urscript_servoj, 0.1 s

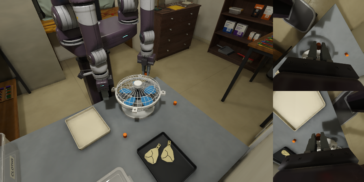R joints 6 9 64 103 -5 4 -57, 302 -217 125, 0 -1 -100, -83 55 -1, 17. L joints -23 22 50 104 -1 3 -41, 310 80 118, 0 0 -100, 91 42 0, 17. Torso joints 823. Base. Camera 783 -473 632, -52 52 -68, 71 70 -2
servoj([0.1099, 0.1656, 1.1121, 1.7921, -0.0946, 0.0670, -1.0012]) # right
rq_move(209) # right
servoj([-0.4100, 0.3790, 0.8812, 1.8198, -0.0157, 0.0602, -0.7164]) # left
rq_move(209) # left
set_torso([0.823])
set_base([0.000, 0.000, 0.0000])

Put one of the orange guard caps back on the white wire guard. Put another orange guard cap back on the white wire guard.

servoj([0.0266, 0.1093, 1.0431, 1.8837, -0.0541, 0.1151, -0.8364]) # right
rq_move(255) # right
servoj([-0.4641, 0.3290, 0.8229, 1.8441, 0.0295, 0.1565, -0.6198]) # left
rq_move(255) # left
